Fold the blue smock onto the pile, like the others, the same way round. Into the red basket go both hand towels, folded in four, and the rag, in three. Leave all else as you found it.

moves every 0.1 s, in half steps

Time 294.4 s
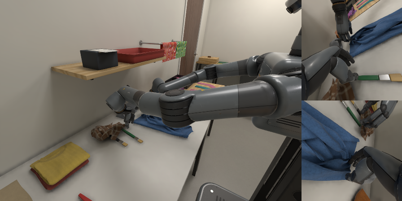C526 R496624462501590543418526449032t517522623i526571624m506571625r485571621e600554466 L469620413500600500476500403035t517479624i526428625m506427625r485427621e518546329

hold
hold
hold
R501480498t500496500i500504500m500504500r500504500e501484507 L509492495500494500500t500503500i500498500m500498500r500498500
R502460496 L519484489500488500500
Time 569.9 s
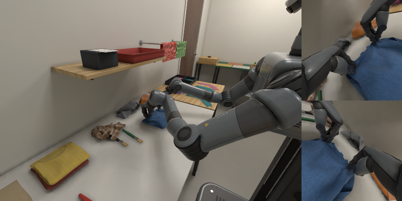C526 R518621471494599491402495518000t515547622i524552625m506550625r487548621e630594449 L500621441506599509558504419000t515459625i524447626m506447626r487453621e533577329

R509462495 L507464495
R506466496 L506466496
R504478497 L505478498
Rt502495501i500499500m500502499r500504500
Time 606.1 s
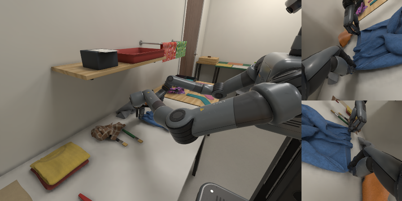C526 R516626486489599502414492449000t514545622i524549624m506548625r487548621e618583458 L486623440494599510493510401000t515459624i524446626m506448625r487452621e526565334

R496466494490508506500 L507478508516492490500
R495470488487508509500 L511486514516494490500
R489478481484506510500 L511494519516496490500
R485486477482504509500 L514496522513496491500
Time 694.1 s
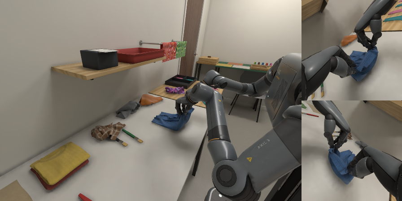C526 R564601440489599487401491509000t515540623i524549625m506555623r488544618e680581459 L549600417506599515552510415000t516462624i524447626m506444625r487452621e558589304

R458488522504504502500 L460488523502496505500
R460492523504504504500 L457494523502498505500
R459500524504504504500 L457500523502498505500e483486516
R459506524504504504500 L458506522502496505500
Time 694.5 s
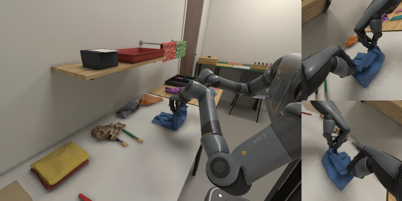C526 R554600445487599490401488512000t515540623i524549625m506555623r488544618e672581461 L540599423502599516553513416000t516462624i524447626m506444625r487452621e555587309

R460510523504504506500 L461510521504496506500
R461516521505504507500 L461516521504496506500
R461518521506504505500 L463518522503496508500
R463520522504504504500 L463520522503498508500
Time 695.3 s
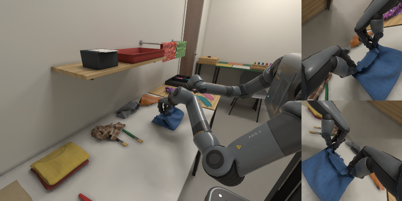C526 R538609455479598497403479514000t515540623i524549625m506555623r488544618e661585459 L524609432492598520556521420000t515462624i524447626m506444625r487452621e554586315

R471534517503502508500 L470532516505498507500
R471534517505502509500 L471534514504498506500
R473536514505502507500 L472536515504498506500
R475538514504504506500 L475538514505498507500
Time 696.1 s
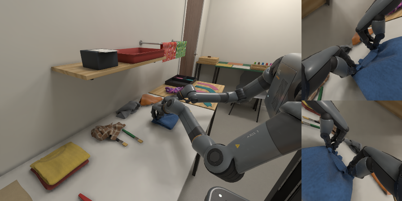C526 R528623460470595503406470517000t515540623i524549625m506555623r488544618e655590452 L514622438484595526556530423000t515462624i524447626m506444625r487452621e557589319

hold
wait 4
L498500499
hold
L498500499
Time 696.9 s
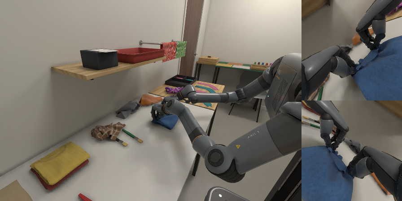C526 R528623460470595503406470517000t515540623i524549625m506555623r488544618e655590452 L513622438484595526556531423000t515462624i524447626m506444625r487452621e558589319

hold
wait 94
R499500502497500496500 L497500501496500494500
R498500504494500490500 L497500501492502489500
R496498503490500484500 L496500503490502484500
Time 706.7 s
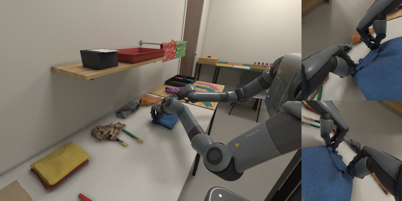C526 R528623461473596501405474517000t515540623i524549625m506555623r488544618e654589453 L513622438487596524557527422000t515462624i524447626m506444625r487452621e556588320

R496500503486498478500 L496502503486502480500
R498500504485498477500 L494500504485502477500e471468523
R498500504485498477500 L494500504485502477500
R498500504486498475500 L496500503485502477500
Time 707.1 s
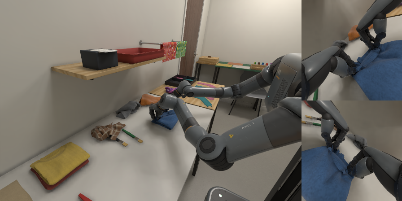C526 R528623461490599490402491518000t515540623i524549625m506555623r488544618e647583457 L512623438504599513559509419000t515462624i524447626m506444625r487452621e551582325

R496498503486498475500 L496500503486502475500
R496498503485500477500 L496502503486502475500
R496500503486500478500 L495502502486502478500
R499500502489498481500 L496500503488502483500
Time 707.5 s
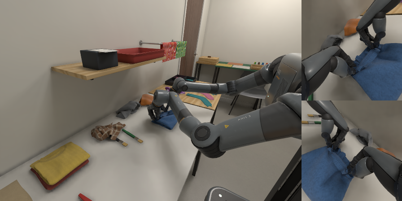C526 R528623461507598479402511517000t515540623i524549625m506555623r488544618e638578459 L512623438521598503557490419000t515462624i524447626m506444625r487452621e548577332

R500500500491498487500 L499500502491502487500
R500498500 L500500500495500493500
R500498500499500497500
hold
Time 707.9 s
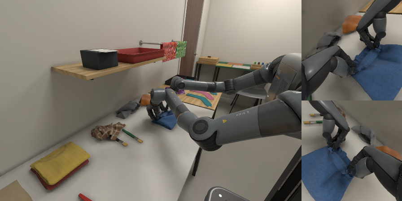C526 R528623461513596475403518515000t515540623i524549625m506555623r488544618e635576459 L512623438527596498556482419000t515462624i524447626m506444625r487452621e547574336

R500500500
L500500500
hold
Ri498475486
R500500500t507532483i499482491m500495497r500505502 Lt506465482i498521490m500509495r500496501
R497500501t503506497i501507501m500509501r499516503 L497500501t503492495i500499498m500494499r499486501
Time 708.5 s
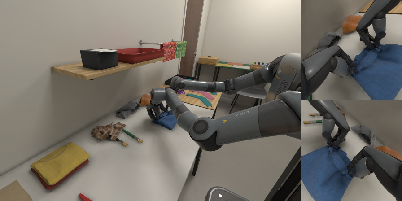C526 R528623461514596475403518515000t515541623i524550625m506556623r487547619e635576459 L512623438527596498556483419000t515462624i524447626m506443625r487450622e547574336

R496500503t502480500i502522501m500521501r497532503 L496500503t501519500i502478500m500480500r498474502
R495498502t503472501i503529500r498526502 L496498504t501527500i502475499r498474500
R494498504t502469501i502526498m500517500r499515500 L494500504t501529500i502475498m500481500r498483499
R494498504t500485500i501513499m500508500r499509499 L494500504t500514500i501489499m500491500r499491498
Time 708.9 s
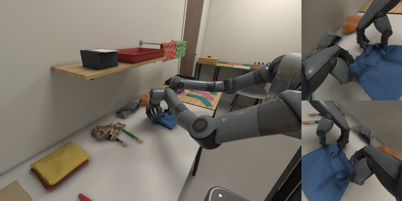C526 R527623462514596475403518515048t517515624i526579624m506578624r485575622e634576459 L511623439527596498556483419049t517486623i527421624m506421625r485423622e547574337

R494500504 L494498504t500503500m500496500
R494500504t500501500i500499500 L494498504i500501501
R496500504t500501500i500499500 L495498502
R496500504 L495500502
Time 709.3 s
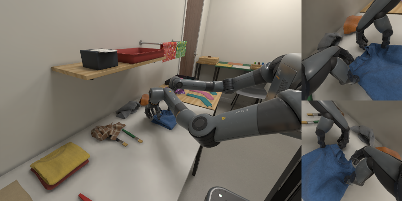C526 R525623463514596475403518515050t517513623i527580624m506580624r484580621e632575459 L510623440527596498556483419050t517487624i527420625m506420625r484420621e547573338

R495498502 L495500502
L496500503
R497500501
R499500502
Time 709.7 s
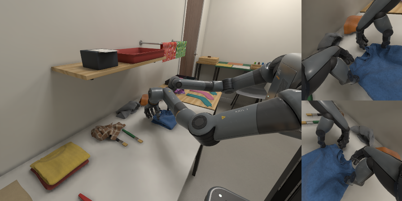C526 R524622463514596475403518515050t517513623i527580625m506580624r484580621e631575458 L509623440527596498556483419050t517487624i527420625m506420625r484420621e547572339

hold
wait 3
R494492504 L494490504
R489484508 L488480507
R485472513 L485468508502502501500
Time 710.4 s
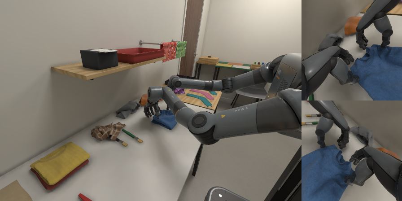C526 R523621464514596475403518515050t517513623i527580625m506580624r484580621e630574458 L508621441527596498556483419050t517487624i527420625m506420625r484420621e547571340

R487464513501498503500 L485460504503504504500
R495458515504494506500 L487452496505506507500
R508458515505492509500 L490452484507508508500
R516458521505490512500 L489458472509510509500
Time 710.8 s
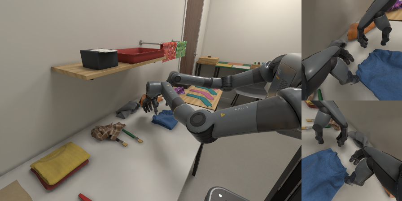C526 R522613467511597478402514512050t517513623i527580625m506580624r484580621e630571461 L505612440523597501553488416050t517487624i527420625m506420625r484420621e544569337

R519464525505490513500 L485464466511512510500
R523474529505488512500 L485478459509514509500e486502446
R528484534505486512500 L482488455507514508500
R532492534504486511500 L481494453505512507500
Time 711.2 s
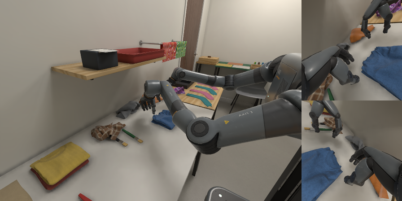C526 R527607473503598483400504503050t517513623i527580625m506580624r484580621e637571464 L501606432516599505545498411050t517487624i527420625m506420625r484420621e542570326

R533494532503486508500 L483496454505512507500
R528496525502490505500 L486498460504510504500
R521498517502494505500 L490500471
R511500510501496503500 L495500487502502501500
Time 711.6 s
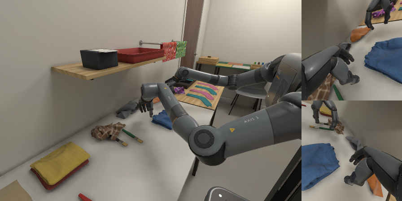C526 R533606479499599485400498496050t517513623i527580625m506580624r484580621e643571467 L498606424513599508539502408050t517487624i527420625m506420625r484420621e541571318

L497500496
hold
hold
R497500492501502498500t500497500i500503500m500503500r500503500 L505500507498496499500t500503500i500497500m500497500r500497500
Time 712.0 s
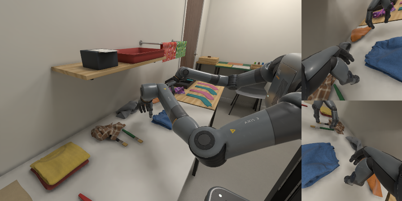C526 R533606480499599484400498495050t517513623i527580625m506580624r484580621e644571467 L498606423513599508539503408050t517487624i527420625m506420625r484420621e541571318

R492502485501504498500t500493500i501507500m500507500r499507500 L513500515496492498500t500507500i501493500m500493500r499493500
R486504475501506498500 L517504524496486498500
R482506469500508496500 L519508529494482499500
R481510466500508496500 L522512533494482499500
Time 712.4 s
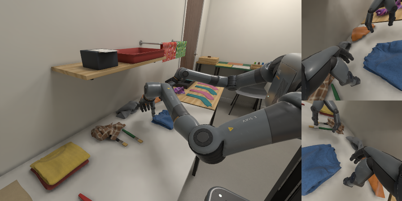C526 R530607475501599485400500499063t517507623i527587625m506587624r484587621e641572465 L501607428513599506547499412063t517493624i527414625m506413625r484413621e542572322

R482514469502508496500 L522512533494480499500
R482518469502508496500 L523516531494480499500
R483518471501510494500 L521518530494480499500
R485522472500508496500 L520524528495482497500
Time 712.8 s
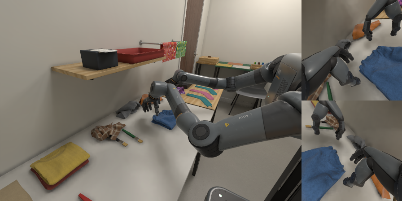C526 R527610468503599485400504506064t517507623i527587625m506587624r484587621e638574463 L506610435514599503560494420064t517493624i527413625m506413625r484413621e544573329

R487526476499506497500e488504492 L518524527496486498500
R490532479499504497500 L515528523496490498500
R492532485501504498500 L514530520498492499500
R496536489 L510536512498494499500
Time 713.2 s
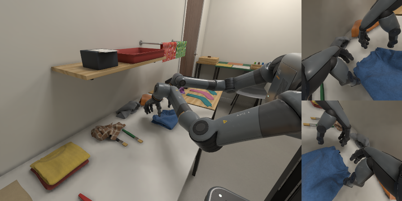C526 R524617464505599485401506509064t517507623i527587625m506587624r484587621e636575460 L509616440515599502567491426064t517493624i527413625m506413625r484413621e547575335

R498538495500502500500 L504540504498494499500
R501540498 L500540500
R500538500 L500538500
R500530500 L501532498
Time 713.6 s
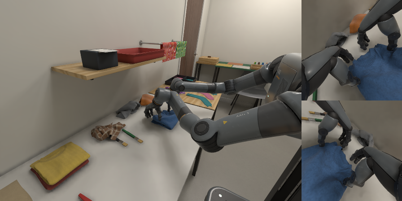C526 R524625463505599485401507510064t517507623i527587625m506587624r484587621e635577458 L509624440516599502568490428064t517493624i527413625m506413625r484413621e550577336

R500520500 L501524498
R500510500 L501512498
L500504500
hold
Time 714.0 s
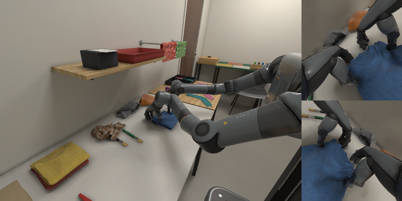C526 R524628463505599485401507510064t517506623i527587625m506587624r484587621e635578458 L509628440516599502568491428064t517493624i527413625m506413625r484413621e550578336

R502500501
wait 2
R500502500 L500502500
R500504500 L500504500
R501504498t500500501 L502506501
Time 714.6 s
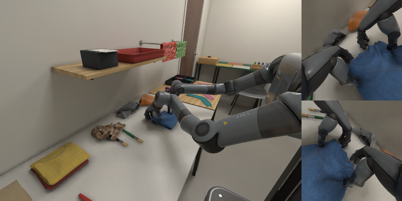C526 R524628463505599485401507510064t517506623i527587625m506587624r484587621e635578457 L509628440516599502568491428064t517494624i527413625m506413625r484413621e551578337

R501504498 L503506499
R501504498 L503506499
R500504500 L500506500
R500504500t500499500i500499500r500498500 L500506500
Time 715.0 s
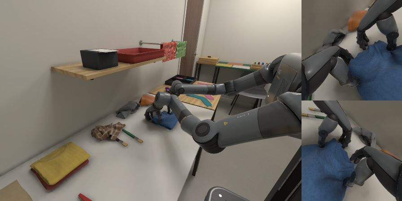C526 R524629463505599485401507510064t517506624i527587625m506587624r484587621e635578457 L510629440515599502568491428064t517494624i527413625m506413624r484413621e551578337

R498504499t500504500i500496500m500498500r501494500
Rt500510499i499493500m500497500 L501506498
R500504500t501513499i499492500m500496500
Ri500494500m500495500r500496500
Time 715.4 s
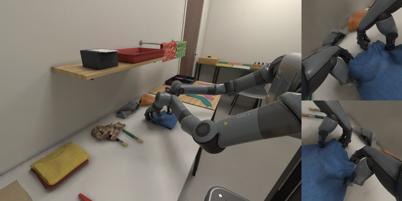C526 R524629463505599485401507510053t517513624i527581625m506585624r484582621e635579457 L510629440515599502568491428064t517494624i527413625m506413624r484413621e551578336

Rt500506500i500495500m500494500r501494500 L500506500
Ri500496500m500494500r501492500 Lt500500499
Rt499501500r501493500 Lm500500501
Ri500498500m500497500r500495500
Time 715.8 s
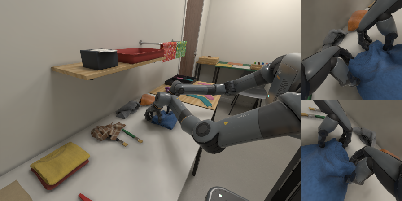C526 R524629463505599485401507510043t517517624i526575625m506578624r485574621e635579457 L510629440515599502569491428064t517494623i527413625m506413624r484413621e551578337

Ri500498500m500497500r500496500
hold
Rr500498500
Rm500499500
Rr500499500 Lt500499501
Rr500499500
hold
Rm500499500
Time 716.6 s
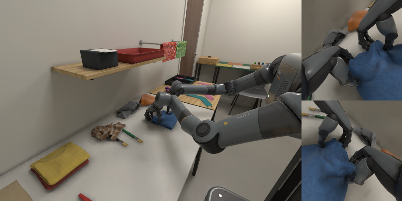C526 R524629463505599485401507510040t517517623i526574625m506574624r485569621e635579457 L510629440515599502569491428064t517493624i527413625m506413625r484413621e551578337

Lm500499501
hold
Ri500499500
Rr500499500 Lm500499500
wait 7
Lm500499501
hold
Lt501500500
Rt500505500i500498500m500499500 Lt500498500i500502500m500502501r500502500
R499504502498500499500t501518497i499491498m500495499 L500508500t500496500i500504500m500505500r500505500
R499506502497500496500t502532491i499483496m500491498 L500508500497500496500
R497508501497500496500t504540484i498477493m500487496r500498500 L500510500496500494500t500496500i500504500m500505500r500505500
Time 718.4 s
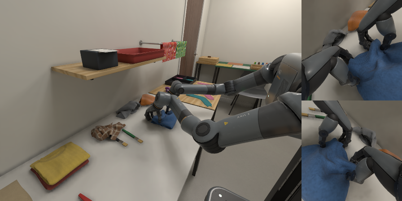C526 R524629463506599484401508510019t518531621i525565623m506569623r486568621e635578457 L510629440515599502568491428059t517491624i527417625m506416625r484417621e551578337

R497506501498500495500t503531486i498481494m500488497r500496500 L500508500495500493500t500496500i500504500m500505500r500505500
R500506500496498494500t503522490i499483494m500490498r500495500 L501510498495500493500t500496500i500504500m500505500r500505500
R500508500495498493500t503523490i499482494m500490498r500495500 L501510498495500491500t500496500i500505500m500505500r500505500
R500508500495500493500t503524488i498480493m500489497r500495500 L501510498495500491500t500496500i500505500m500504501r500505500
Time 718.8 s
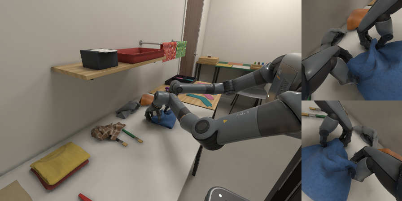C526 R524630463510598482401512509005t518541619i525562623m506563623r486562620e632577457 L510629441519598500568486428050t517488624i526421625m506421624r485423621e551576339

R500510500495500493500t503526487i498479492m500488496r500495501 L500510500495500491500t500496500i499506500m500504501r500505500
R500510500496500494500i498478491m500488496 L501512498494500490500t500496500i499506500m500504501r500505500
R500510500496500494500t504527486i498477491m500488496r500497501 L501512498493500492500t500495500i499506500m500504501r500505500
R502510501495500491500t504528486m500487496 L501512498495500493500t500495500i499506500m500504501r500505500
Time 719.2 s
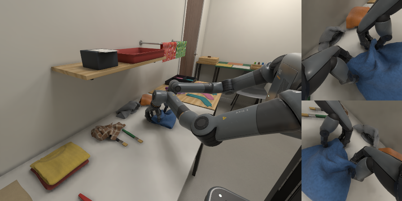C526 R524629463513597480402515509004t518540620i525561624m506562624r487557621e630576457 L510629441524597497567481428040t517484624i526428625m506427624r485429621e550575342

R502512501494500490500t504529485i498477490r500498500 L499510497495500491500t500495500i499507500m500504501r500505500
R502512501495500493500i498476490m500487495 L499510497495500491500t500495500i499507500m500504501r500505500
R503512499495500493500t504530484r500498500 L501510498495500493500t500494500i499507500m500504501r500505500
R503512499495500491500 L501510498495500493500t500494500i499507500m500504501r500504500
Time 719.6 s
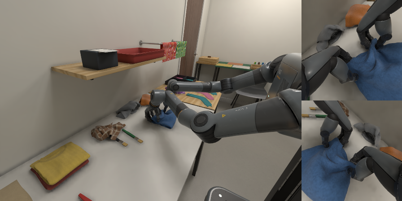C526 R524629463518596477402520508004t518540621i525560625m506560624r487555621e627574456 L510629440528596494566476429028t517479624i525436625m506434624r486435621e550573344

R502512501495500491500t504531483i498475489m500487495 L500510500495500491500t500494500i499507500m500504501r500504500
R502510501495500491500 L500510500495500491500t500493499i499508499m500504500r500504500
R502510501495500491500t504532483 L500510500495500493500t500493500i499508499m500504501r500504501
R502512501495500493500m500487495r500499500 L500508500495502493500t500493499i499508499m500503501r500503501
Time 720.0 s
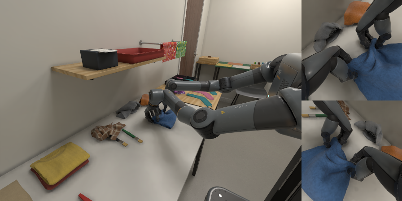C526 R523629463523594474403525507004t518539621i525560625m506560624r487554621e624572455 L510630441532594491564471429016t517474624i524444625m506440624r486441620e550571347

R504512502495500493500 L501508498495500493500t500493500i499507500m500503501r500504501
R504512500495500493500i498475489m500487495 L501510498496500494500t500492499i499507498m500504500r500504500
R504510500r500499500 L500510500498500495500t500497499m500504500r500505500
Rt504533482 L500508500497500496500i500504499m500504501r500505500
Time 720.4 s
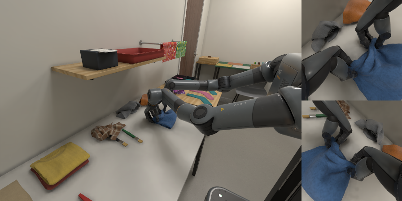C526 R523629463525593472404528506004t519539621i525560625m506559624r487553621e621571455 L510630441536593489563467430009t516473625i524450625m506445624r487447621e551569350

R504510502499500497500i498474488 L501508498t501496499m500504501r500505500
Rt504534482m500487494 Lm500504500r500504500
L502508496m500505500
L501508498t501486497i500506498m500502499
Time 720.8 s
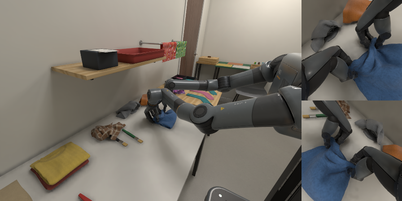C526 R523629463526592472404529506004t519539621i525560625m506559624r487553621e621571455 L510630440536592489563467430009t517475624i524450625m506449625r487452621e551569350

Rr500499500 Lt503470490i499515493m500506496
Lt505457481i498523488m500510494
Rm500486494 Lt506454478i498525486m500511493
hold
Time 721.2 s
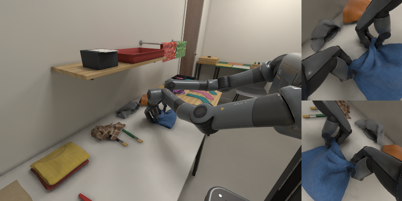C526 R523629463526592472404529506004t519539622i525560625m506559624r487552621e621571455 L510630440537592488563466430004t516471624i524451624m506449624r487452621e551569350

Lm500512493
Lm500513493
Lt506456478
R504508500 L500506500
R504504500 L500500500
R504496500500500500500 L498494499502500501500
R504488500 L499486497503500504500t507456478m500514493
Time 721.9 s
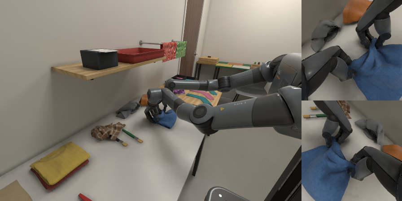C526 R524629463526592472404529506004t519539622i525560625m506559625r487552621e622571455 L510629440536592489563467430004t516470624i524451625m506449624r487452621e550569349

R504480500501500503500t504533483i498475489m500486494 L502478496
R505476498503500504500t502526488i498479491m500488495 L502474496501500503500t506459481i498523488m500513494
R505474498503500504500t501520492i499482493m500490496 L504474497503500504500
R505476498503500504500t501515495i499485495m500491497r500498500 L504476497503500504500t504466486i498520490m500511494
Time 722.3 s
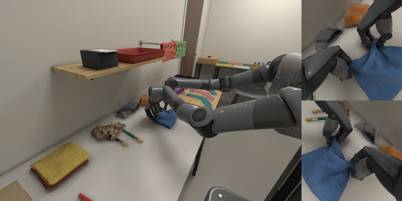C526 R525624463524593473404526507005t518538622i525560625m506559625r487552621e625571457 L510624440534594490564469429004t516469624i524450625m506449625r487452621e549570346

R506478496503500504500 L504476497503500504500t503473491i499516493m500509496
R507478495503500504500 L504476497503500504500t503476492i499514494m500508496
R506476496503500504500t501518494i499485495 L506476496503500504500
R507476495502500505500 L507476495503500504500
